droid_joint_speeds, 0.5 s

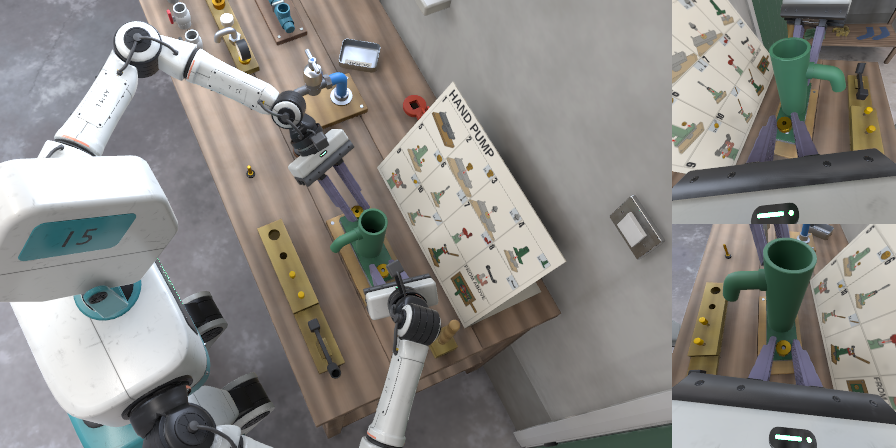R joints 54 46 -48 99 -92 72 -32, 522 -120 89, 20 61 -77, 95 -31 0, 30. L joints 97 39 -110 92 -47 33 -51, 541 13 110, 16 -75 -64, -98 -21 0, 27. Torso joints 290. Base. Camera 212 -410 1375, 20 31 -93, 85 -53 1

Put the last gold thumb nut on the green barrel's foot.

[0.00, 0.00, 0.00, 0.00, 0.00, 0.00, 0.00, 0.77, -0.02, 0.00, 0.00, 0.00, -0.01, -0.02, -0.01, 0.86, 0.000, 0.000, 0.000, 0.000]
